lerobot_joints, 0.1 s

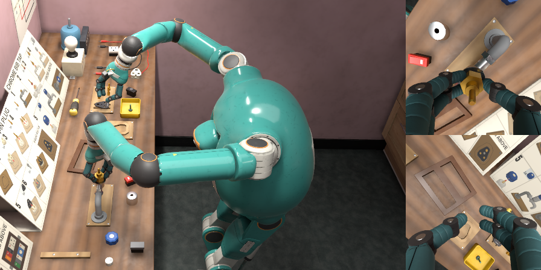R joints 77 73 -46 116 -104 87 -82, 514 -242 239, 43 4 -90, 70 -64 30, 17, tips 0 -17 145, 12 17 147, -12 16 146. L joints 103 42 -85 84 -83 80 104, 519 68 134, 1 0 -100, 75 66 1, 22, tips 0 20 146, 12 -18 146, -12 -19 147. Torso joints 467. Base. Camera 362 1263 1381, -11 -74 -66, -99 8 8
{"right_j1.pos": 77.2, "right_j2.pos": 73.4, "right_j3.pos": -45.6, "right_j4.pos": 115.8, "right_j5.pos": -103.9, "right_j6.pos": 87.1, "right_j7.pos": -81.6, "right_grip.pos": 13, "right_thumb_x.pos": 0.0, "right_thumb_y.pos": -17.4, "right_thumb_z.pos": 145.5, "right_index_x.pos": 11.5, "right_index_y.pos": 16.6, "right_index_z.pos": 146.6, "right_middle_x.pos": -11.5, "right_middle_y.pos": 16.1, "right_middle_z.pos": 146.3, "left_j1.pos": 102.6, "left_j2.pos": 41.5, "left_j3.pos": -84.9, "left_j4.pos": 83.7, "left_j5.pos": -82.8, "left_j6.pos": 80.2, "left_j7.pos": 103.8, "left_grip.pos": 17, "left_thumb_x.pos": 0.0, "left_thumb_y.pos": 20.2, "left_thumb_z.pos": 145.6, "left_index_x.pos": 11.5, "left_index_y.pos": -18.1, "left_index_z.pos": 146.2, "left_middle_x.pos": -11.5, "left_middle_y.pos": -19.4, "left_middle_z.pos": 146.5, "t1.pos": 466.9, "forward.pos": 0.0, "left.pos": 0.0, "turn_left.pos": 0.0}

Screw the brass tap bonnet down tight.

{"right_j1.pos": 77.2, "right_j2.pos": 73.5, "right_j3.pos": -45.6, "right_j4.pos": 115.8, "right_j5.pos": -103.8, "right_j6.pos": 87.1, "right_j7.pos": -81.7, "right_grip.pos": 13, "right_thumb_x.pos": 0.0, "right_thumb_y.pos": -17.5, "right_thumb_z.pos": 145.5, "right_index_x.pos": 11.5, "right_index_y.pos": 17.0, "right_index_z.pos": 146.6, "right_middle_x.pos": -11.5, "right_middle_y.pos": 16.2, "right_middle_z.pos": 146.3, "left_j1.pos": 101.7, "left_j2.pos": 41.3, "left_j3.pos": -83.6, "left_j4.pos": 83.6, "left_j5.pos": -83.6, "left_j6.pos": 81.0, "left_j7.pos": 75.6, "left_grip.pos": 5, "left_thumb_x.pos": 0.0, "left_thumb_y.pos": -0.6, "left_thumb_z.pos": 137.2, "left_index_x.pos": 11.5, "left_index_y.pos": -4.8, "left_index_z.pos": 141.8, "left_middle_x.pos": -11.5, "left_middle_y.pos": -3.3, "left_middle_z.pos": 141.1, "t1.pos": 466.8, "forward.pos": -0.1, "left.pos": -0.2, "turn_left.pos": 0.0}
